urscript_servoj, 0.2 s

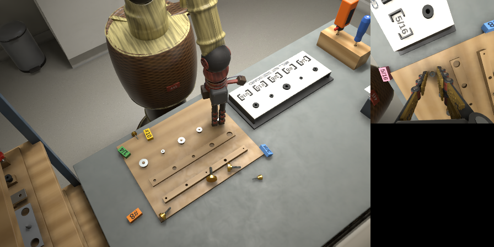R joints -7 14 32 111 -1 22 112, 475 52 34, 0 0 -100, 97 -25 0, 27. Torso joints 256. Base. Camera 1026 -256 891, -55 19 -81, 45 89 -9
servoj([-0.1176, 0.2494, 0.5569, 1.9391, -0.0097, 0.3908, 1.9512])
rq_move(203)
set_torso([0.256])
set_base([0.000, 0.000, 0.0000])

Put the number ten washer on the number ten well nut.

servoj([-0.1184, 0.2507, 0.5556, 1.9373, -0.0119, 0.3943, 1.9539])
rq_move(230)
